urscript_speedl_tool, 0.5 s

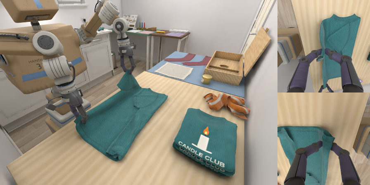R -244 402 376, 12 99 -9, -81 14 57, 0, tips 0 -9 144, 0 7 144. L -61 318 659, 11 99 -7, 81 -13 -57, 0, tips 0 9 144, 0 -6 145. Base. Camera 468, -1 57 82, 100 1 0

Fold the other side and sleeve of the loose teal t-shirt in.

speedl(in_tool([0.014, 0.052, -0.006, -0.01, 0.00, -0.02]), a=5) # right
rq_move(255) # right
set_thumb([0.000, 0.000, 0.000]) # right
set_index([0.000, 0.000, 0.000]) # right
speedl(in_tool([-0.015, -0.057, -0.006, 0.02, 0.01, -0.02]), a=5) # left
rq_move(255) # left
set_thumb([0.000, 0.000, 0.000]) # left
set_index([0.000, 0.000, 0.000]) # left
set_base([0.052, 0.020, -0.014])
